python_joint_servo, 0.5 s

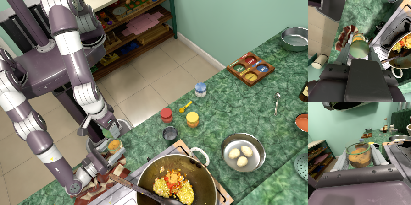R joints 1 89 33 24 -99 -96 -146, 480 24 191, -17 99 0, 99 17 -1, 63. L joints -21 31 26 81 0 42 129, 477 33 306, 1 0 -100, 95 32 1, 57. Torso joints 906. Base. Camera 1006 29 1050, -56 22 -80, 55 82 -16
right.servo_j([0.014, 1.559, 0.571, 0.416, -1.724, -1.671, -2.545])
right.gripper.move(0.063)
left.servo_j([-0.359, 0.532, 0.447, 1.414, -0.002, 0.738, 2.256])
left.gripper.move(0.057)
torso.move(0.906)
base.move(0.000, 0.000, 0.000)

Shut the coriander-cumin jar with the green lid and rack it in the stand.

right.servo_j([0.014, 1.554, 0.575, 0.419, -1.724, -1.670, -2.548])
right.gripper.move(0.055)
left.servo_j([-0.395, 0.675, 0.473, 1.333, 0.006, 0.652, 2.700])
left.gripper.move(0.047)
